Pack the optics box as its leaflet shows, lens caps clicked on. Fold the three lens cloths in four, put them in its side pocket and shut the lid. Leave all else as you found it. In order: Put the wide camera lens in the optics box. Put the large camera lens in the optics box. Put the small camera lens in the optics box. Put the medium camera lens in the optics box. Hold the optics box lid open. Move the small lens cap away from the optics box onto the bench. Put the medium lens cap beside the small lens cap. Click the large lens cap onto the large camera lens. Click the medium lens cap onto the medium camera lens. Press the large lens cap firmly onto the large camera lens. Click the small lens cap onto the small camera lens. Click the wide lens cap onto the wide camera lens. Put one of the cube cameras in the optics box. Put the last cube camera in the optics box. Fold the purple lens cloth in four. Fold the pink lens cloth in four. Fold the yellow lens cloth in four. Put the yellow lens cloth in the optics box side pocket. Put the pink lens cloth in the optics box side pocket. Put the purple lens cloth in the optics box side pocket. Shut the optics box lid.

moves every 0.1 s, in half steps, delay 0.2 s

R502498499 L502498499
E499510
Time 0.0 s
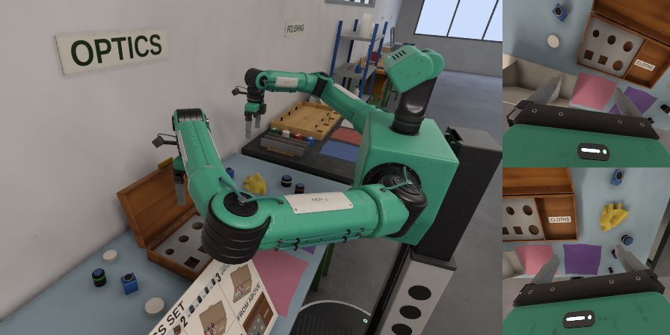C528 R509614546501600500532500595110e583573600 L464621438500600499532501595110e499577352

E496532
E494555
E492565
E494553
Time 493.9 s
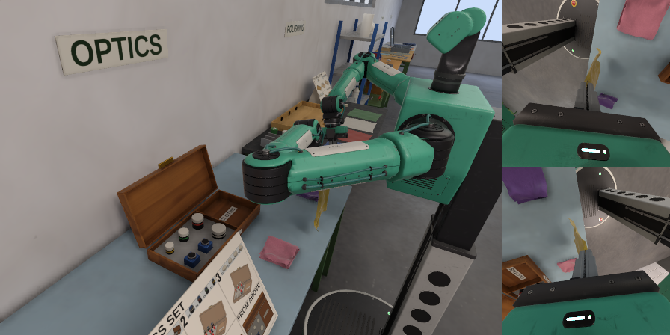C528 R595633530515591462586469460001e637553623 L571633482540591510417531547002e514576391

R521546489495498491500 L521546489495502491500
R504546498 L504544498
R488542507502502504500 L486540507502498504500
R472536515504502507500 L473536514504498507500
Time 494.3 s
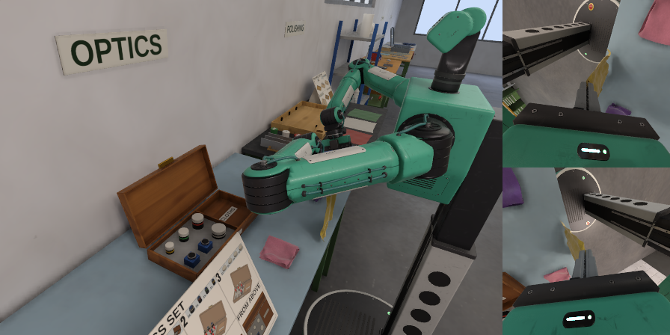C528 R603642526526586457583457464001e634560623 L578643478551586504423543547002e515582391

R461530521505502509500e489506497 L461532521505498509500
R454524524507502512500e488498495 L454526524506498511500e498498513
R449518527507502512500e488498495 L450518526507498512500
R447514528507502512500 L447514528507498514500
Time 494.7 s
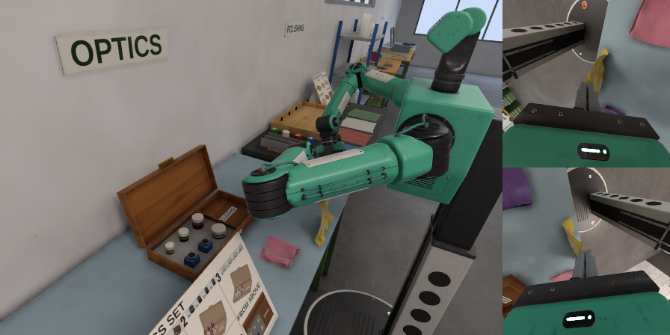C528 R597651529522588458584461462001e631564623 L572651481547588506421539547002e515586392

R445512529507502512500 L445512529506498515500
R445510529507502512500 L445510529507498512500
R445510529506502511500 L443510530506498511500
R445512529505502509500 L445512529505498509500
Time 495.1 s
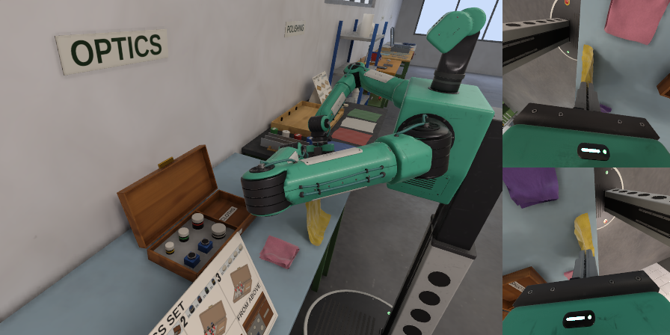C528 R585655536513592462587471459001e629564622 L560655487538592511417529548002e515585394

R445518529504500507500e480502492 L447518528504498507500
R449526527503500505500e476508488 L449526527503498505500e497506511
R450534526503502505500 L449534527503500505500e497510524
R452540525503502505500 L452540525503500505500
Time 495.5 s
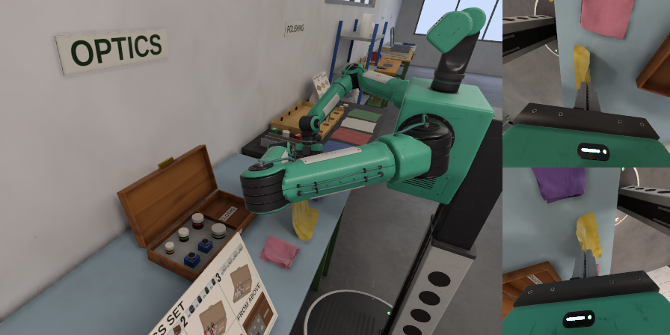C528 R572658542507593465588478458001e626565621 L548659494532594514415522548002e514586397

R452544525503500505500 L454544524
R454546524503500505500 L454546524502498504500
R456548523 L455548526
R456546523 L456546523
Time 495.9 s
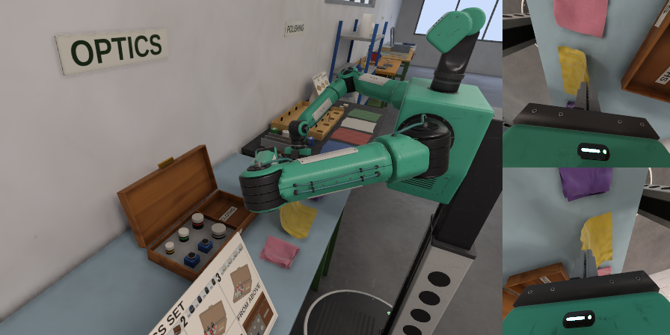C528 R561667548504594467588481457001e621570618 L536668499530594515414519548002e514589402

R458546522 L458546522501500502500
R461544521 L461544521
R466538518 L466538518
R473528514 L473530514
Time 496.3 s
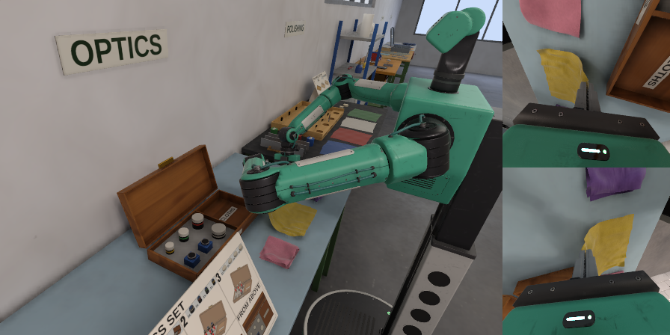C528 R551678554503594467589482457001e616578615 L526678505529594516414518548002e514595408

R486516507 L488516507
L498502501
hold
hold
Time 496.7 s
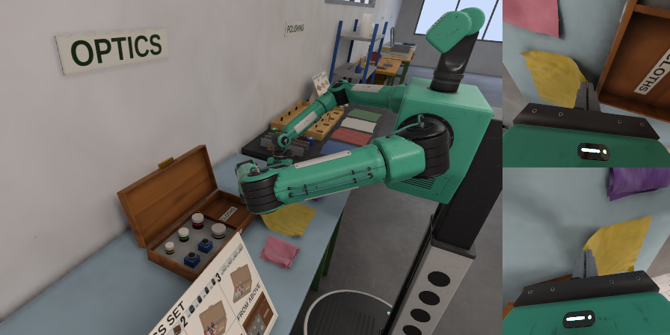C528 R544685557503594467589482457001e613583612 L520686508529594516414518548002e515598413

hold
hold
hold
R516496492505502504500 L515496494504498507500
R532494483507502510500 L531494486507498512500
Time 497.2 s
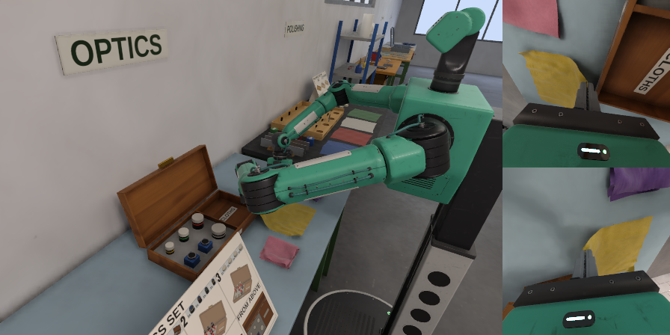C528 R545685557503595467589483457001e613583612 L520685508528595516414518548002e515598413

R547492477507502514500e520474517 L544492477507498514500
R554490474508502516500e516472514 L550492471507498514500
R559494471508502516500 L557494470507498514500
R562500467508502516500 L558498472508498516500
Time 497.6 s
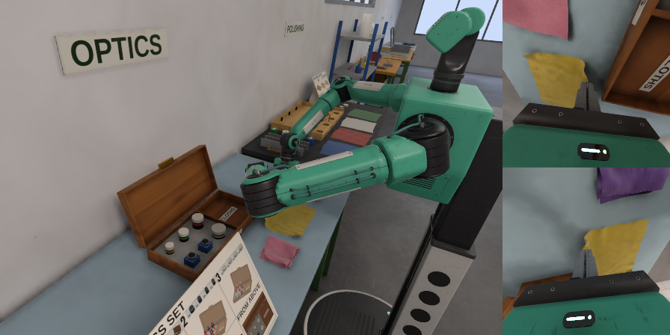C528 R552684553494596472589492455001e616579614 L527684505520596521412508547002e515597408

R564504466507502514500e538526516 L558506469507498517500e506504472
R565508468507502514500e548548518 L558510469507496514500
R561516470506502515500e543548513 L558514472507498514500
R555518471506502515500e532544506 L554518474507498512500
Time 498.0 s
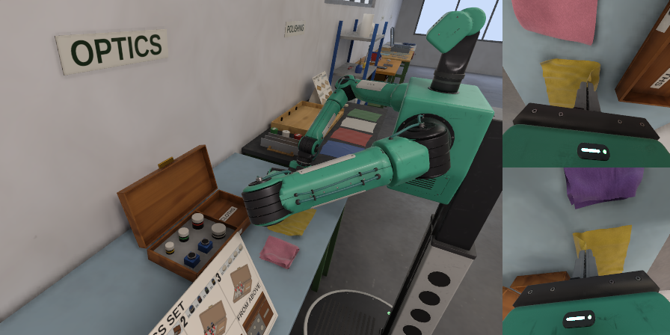C528 R565685546483596479588505453001e622579618 L539685498507596527411494545002e516597400

R551522473507502512500 L550524474507498512500
R546526476506502511500 L546526476507498512500
R541528479505502509500 L539528479505498509500
R536528483504502507500 L534530482503500505500
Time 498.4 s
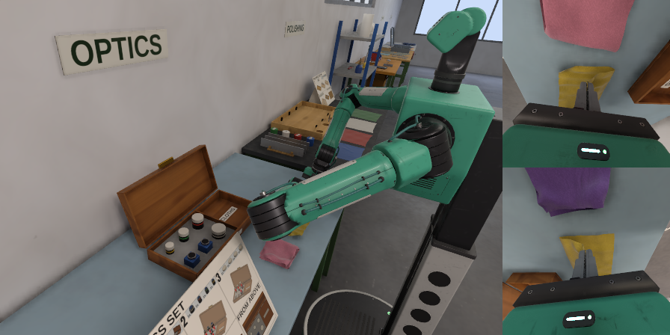C528 R577689540473595483586516453001e631589620 L551690493498595532411483543002e520603395

R526528489503500505500 L525528487502500504500
R518526491502500504500e503524494 L516526492502498504500
R512522493e497514495 L511520494
R507516496 L507514496
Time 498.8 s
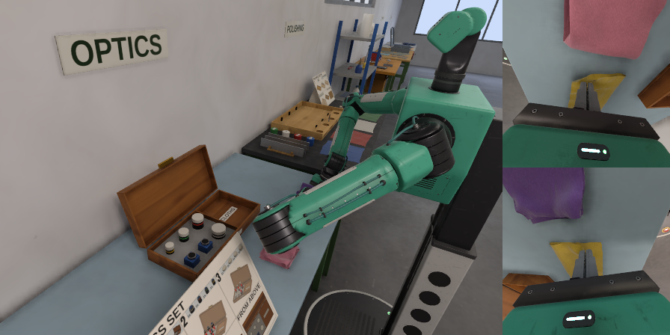C528 R584695537468594486585522452001e636599619 L557696489494594534412479542002e524611392

hold
L502502499
hold
hold
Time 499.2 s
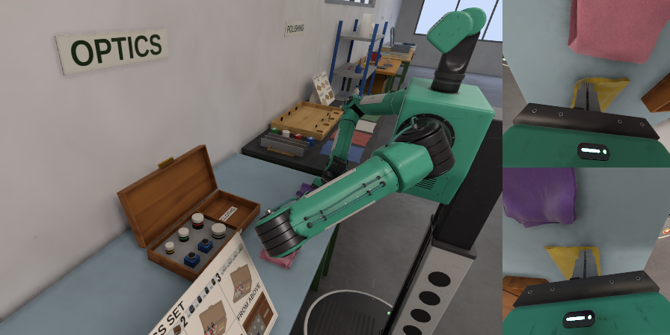C528 R585698536468594486585522452001e636601618 L558699489493594534412478542002e525613392

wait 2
R507498496497498495518 L507498496497502495518
R514498493493498488535 L514496493493504488535
R519498490492498484500 L519498490492502484500e487482514
R527500486492498484513e496494500 L525500487492502484511
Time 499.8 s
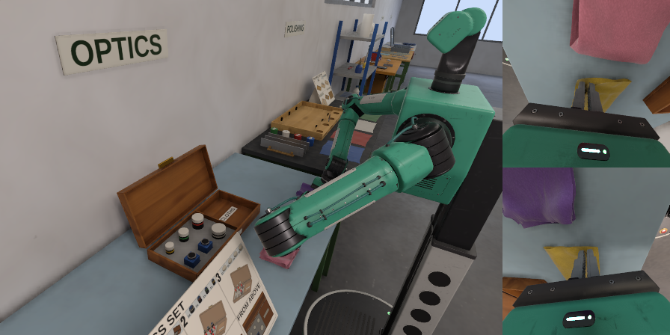C528 R586698536471594484586519453016e635601618 L559699488496594533412481543018e525613392

R530502484492498484500e497498499 L530500484492502484500
R532502483492496484500e492496497 L534500482492502484500
R528496485494498489500e496496500 L528496485494502489500
R525488487496498493500 L523488488496502493500
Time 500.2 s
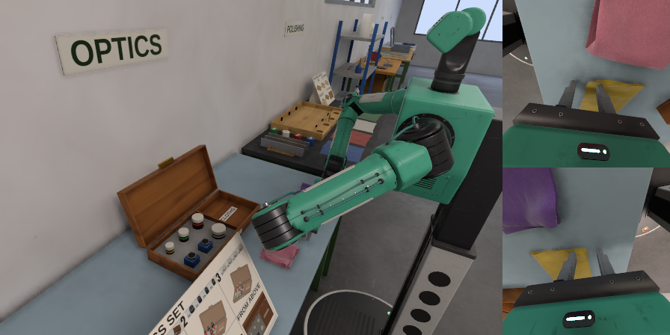C528 R592699533483596478588505453039e634599618 L565699485509596527411495545040e523610394

R516470492496498493500 L516470492496502493500
R505452497495498491500 L505452497495502491500
R491442505 L491442505
R482440514501500497500e492448511 L481442510499502498500
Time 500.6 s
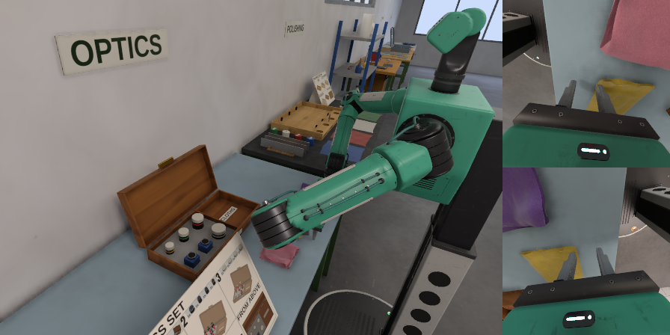C528 R596694531490596474589497455039e634597619 L569694483515596523411503546040e522608393

R487444536505500497500e506442515 L480460506499514503500
R497452558509500500500e526442520 L480480501499528507500
R502460569512502501500 L484490499499532512500
R503466571511502499500 L484492499499532512500
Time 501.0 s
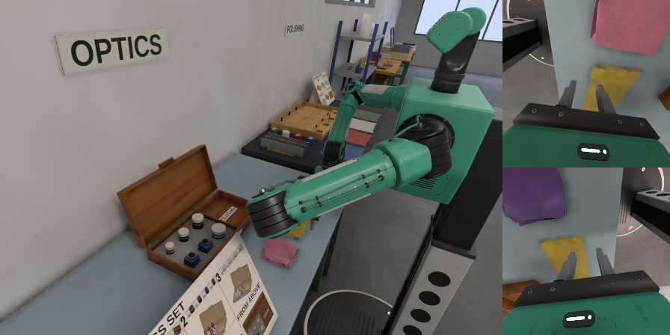C528 R593682537492597476589496455039e634586622 L565684485517596521415503553040e519601394

R502476572511500499500e554478517 L484494499499534512500
R503488573511500499504e558490515 L485496501501534511500
R503496575512500496500e544488511 L485496501501532511500
R502496576513500495506e529480507 L487496500500532509500
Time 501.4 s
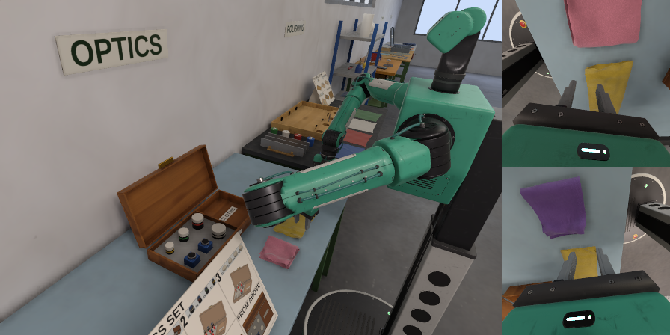C528 R593676553492598484589499454040e645577626 L561683485513598517432497573040e517596397

R503498578512500493500 L488496502498532510500e489478526
R503498571511500494500 L488498502499532512500
R503498544 L487498505501532511500
L490500503500532509500
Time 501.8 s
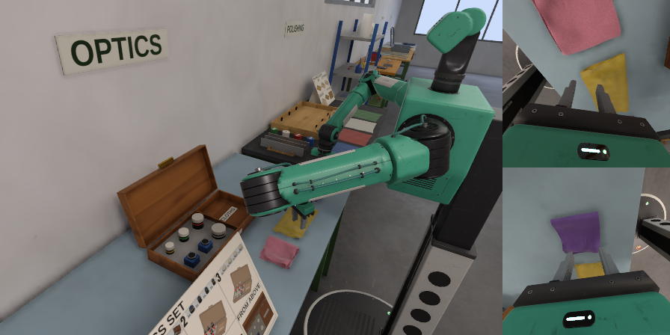C528 R593675570496600492589500454049e653573628 L557683486510599514452493588040e514592401

L488498504499534507500
L488500504497534506500
L489502506497534506500
L493504508497534506500e493482533
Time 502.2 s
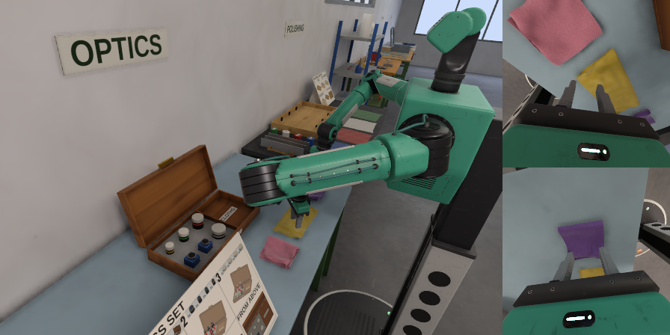C528 R593675574497600494589500454049e656572629 L554683487507599511477491597040e513588405

L492506506496534505500
L492508506497532504500
L493510508497532504500
L493510508497534506500
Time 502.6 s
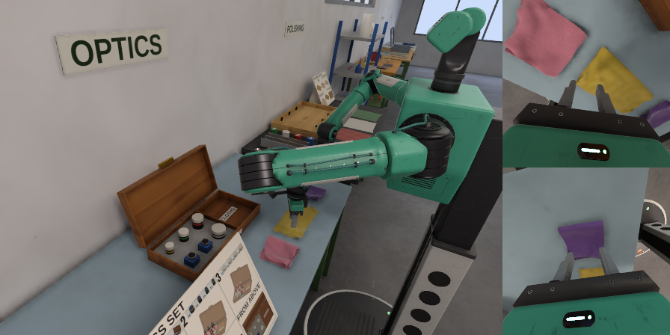C528 R593675574497600494589500454049e656572629 L552684489505600507503493600040e512585412

L493512508497534506500
L496512509497534504500
L497514511496534505500
L497514511496530505500
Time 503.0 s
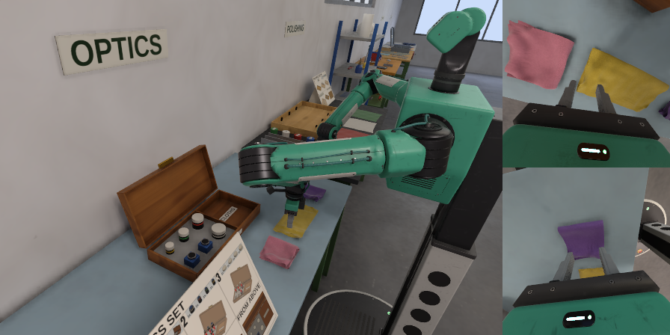C528 R593675574497600494589500454049e656572629 L550687491503600503529496596040e511584419

L498508505499518503500
hold
hold
hold
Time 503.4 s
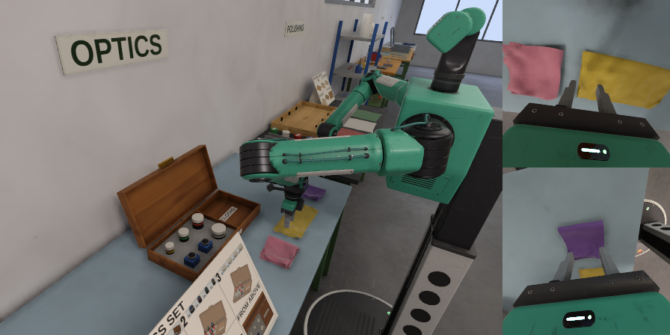C528 R593675574497600494589500454049e656572629 L549689493501600501546499589040e511583425

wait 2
R499498498 L500500496
hold
L501498497
hold
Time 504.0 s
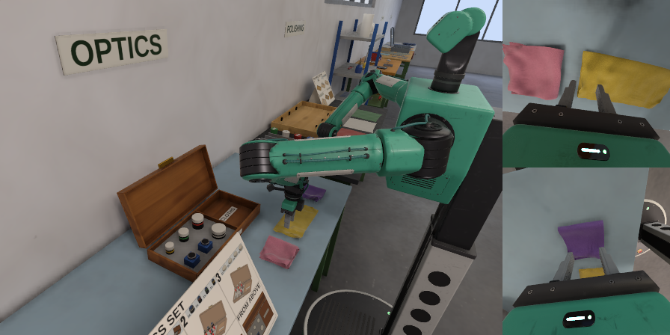C528 R593675574497600494589500454049e655572629 L549689493501600501546499589040e511584424

hold
L512524501e504512520
L520546503e508530528
L515548503e510540519
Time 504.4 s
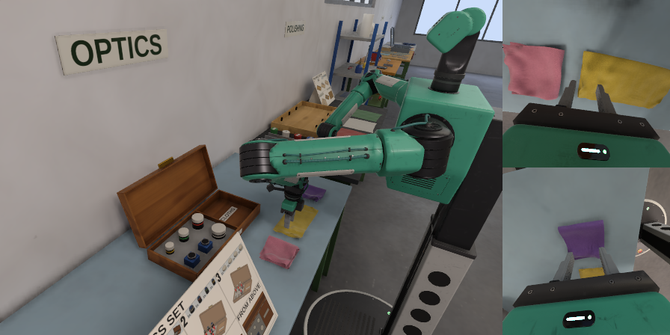C528 R593675574497600494589500454049e655572629 L550690493500600501546499589040e511583424

L507538501
L504528498
L504520498
L500510500
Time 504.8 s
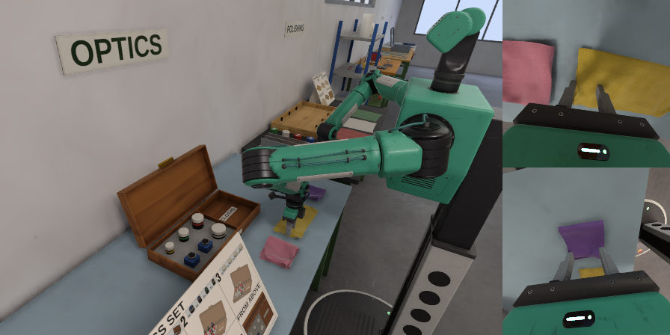C528 R593675574497600494589500454049e655572629 L552700494501600501546499589040e513590428

hold
hold
L502504499500500500492
L504504503500500500490
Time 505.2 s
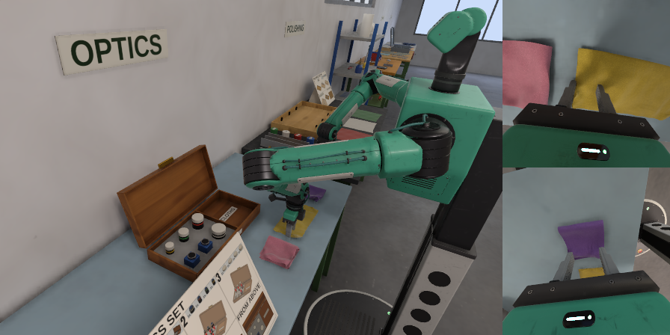C528 R593675574497600494589500454049e655572629 L552702494500600501546499589040e514592429

L504502503502500499494
L504502503502500499490
L504502503
R501498497 L505502504500500500496
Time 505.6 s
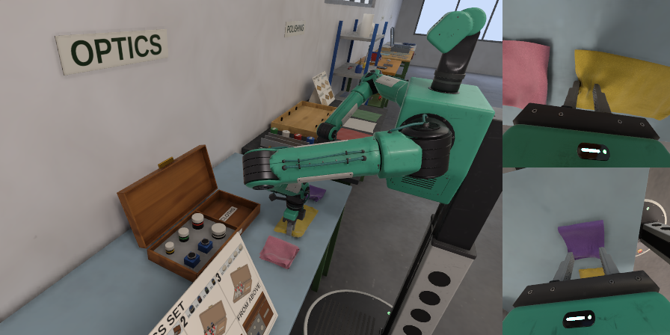C528 R593675574497600494589500454049e655572629 L553702495500600501546499589021e514592430

L506502503
L506502503500500500494
L505502504
L504502503502500499496
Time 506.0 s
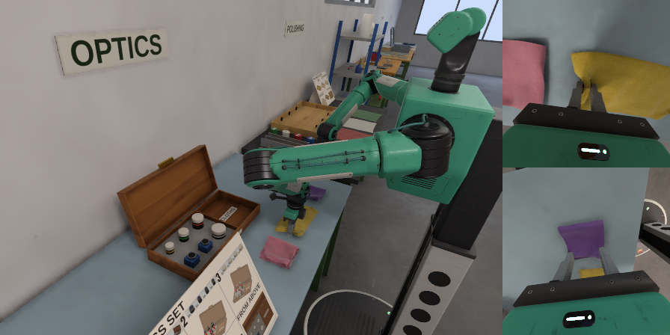C528 R593675574497600494589500454049e655572629 L553702496500600501546499589011e514592431

L505502502
L505502502500500500495
L504502503500500500495
L503502501
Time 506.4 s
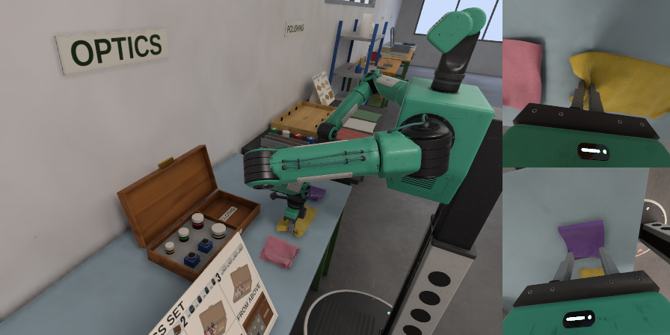C528 R593675574497600494589500454049e655572629 L554702497500600501546499589008e514593431

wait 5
L501500497
L501496497
L502490499
L503484501498500501500
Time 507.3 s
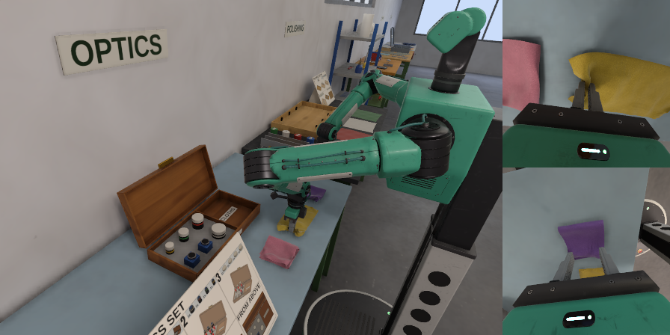C528 R593675574497600494589500454049e655572629 L554701498500600501546499589008e514593432

L503474501
L504464503498500501500
L505452504
L507440505
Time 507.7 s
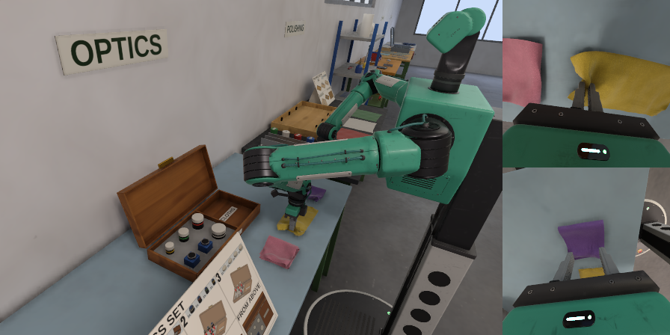C528 R593675574497600494589500454049e655572629 L555698498500600500546500589008e514591433

L508432511
L511434517e496460514
L507458510e499470514
L504486503e499492503
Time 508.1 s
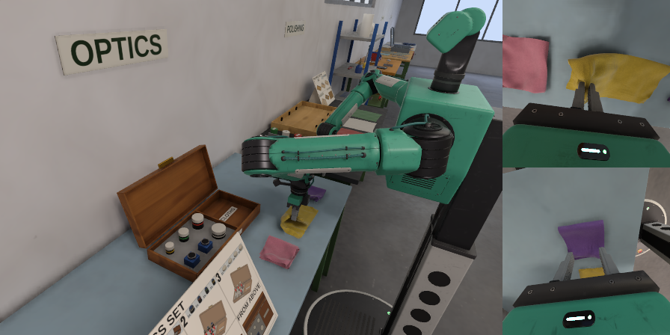C528 R593675574497600494589500454049e655572629 L556686500500600500546500589008e512584433

Le500502500
hold
hold
hold
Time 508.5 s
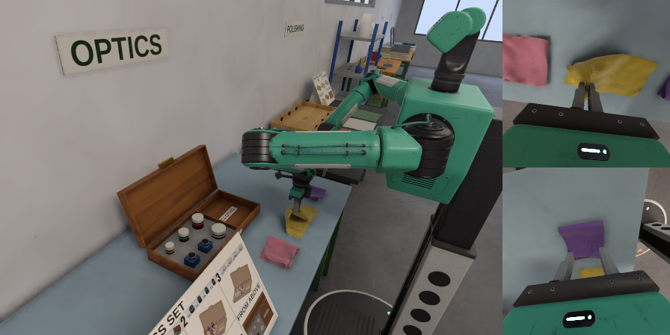C528 R593675574497600494589500454049e655572629 L557681502500600500546500589008e512580434

L496528488
L492556481
L492566481
L493560486
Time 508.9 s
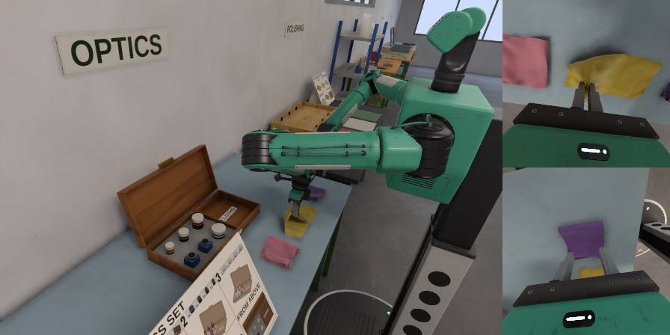C528 R593675574497600494589500454049e655572629 L556685501500600500546500589008e512581434

L495552491
L498542492500500500514
L497522490
L494504485503500501523
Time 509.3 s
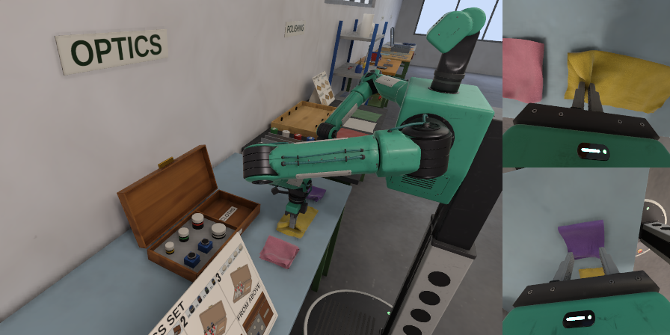C528 R593675574497600494589500454049e655572629 L555698498500600500546500589010e514590433

L492496481
L491494480502500499500
L495496487
hold
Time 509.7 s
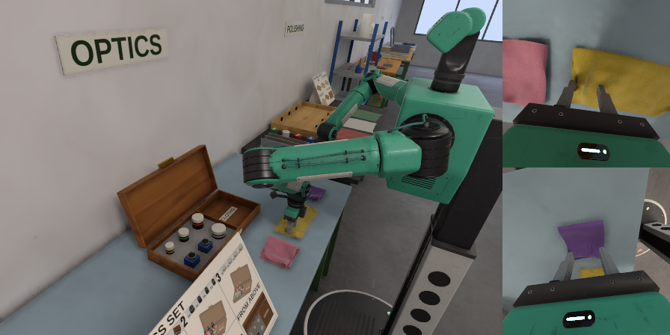C528 R593675574497600494589500454049e655572629 L553699495500600501546499589043e514591430

hold
hold
hold
L493498504500500500497
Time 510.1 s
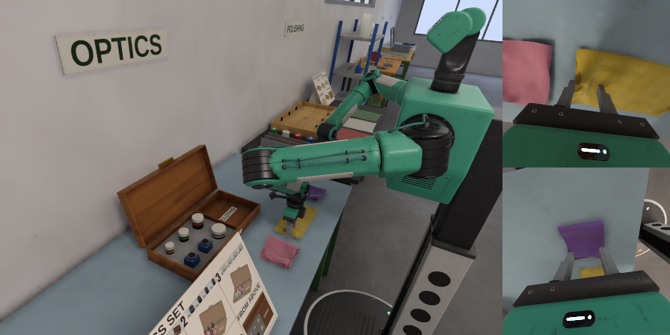C528 R593675574497600494589500454049e655572629 L553699494500600501546499589043e513591429

L487500509500500500497
L491506509
L499510503
L502510499
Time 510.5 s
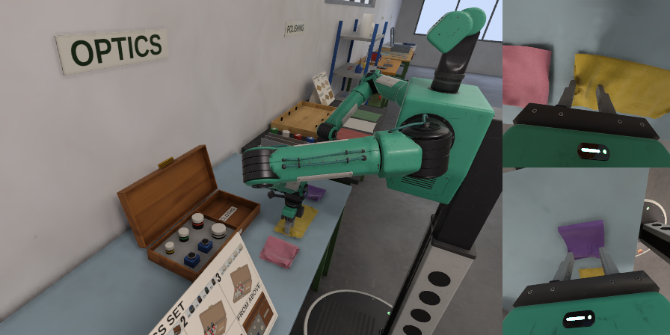C528 R593675574497600494589500454049e655572629 L551700496500600501546499589040e513591429

L501508497
L501504497
L501502497500500500493
L503502501
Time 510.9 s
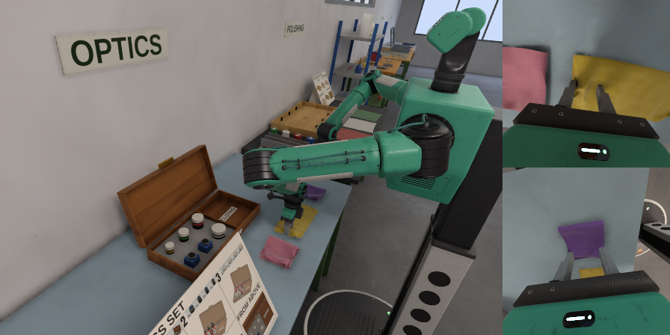C528 R593675574497600494589500454049e655572629 L551701496500600501546499589040e514592430

L504502503500500500494
L505502504
L505502504502500499494
L506502503
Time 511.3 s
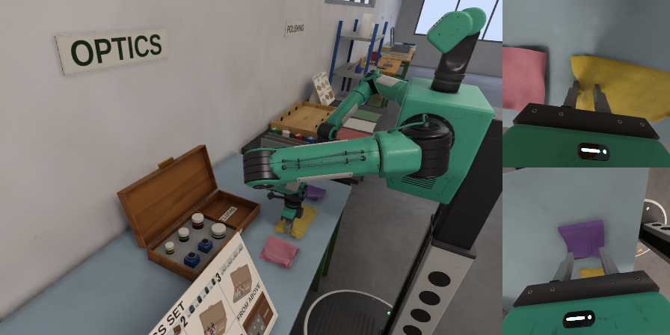C528 R593675574497600494589500454049e655572629 L551702497500600500546500589028e514592431

L505502502500500500494
L506502503
L505502504500500500494
L505502504
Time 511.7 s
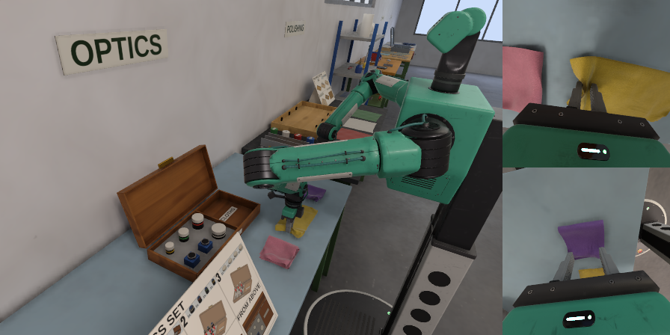C528 R593675574497600494589500454049e655572629 L552702498500600501546499589016e514593432

L506502503502500499496
L506502503
L505502502
L504502503500500500495
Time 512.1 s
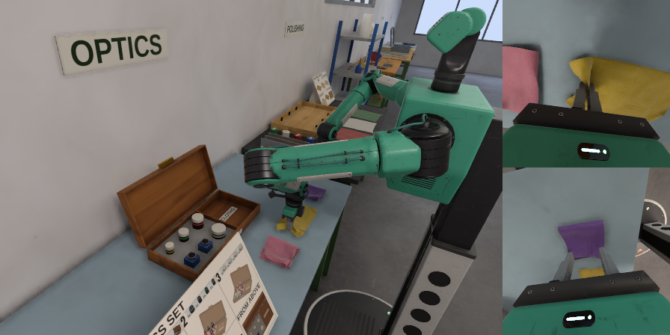C528 R593675574497600494589500454049e655572629 L552702500500600501546499589005e514593433

hold
hold
hold
hold
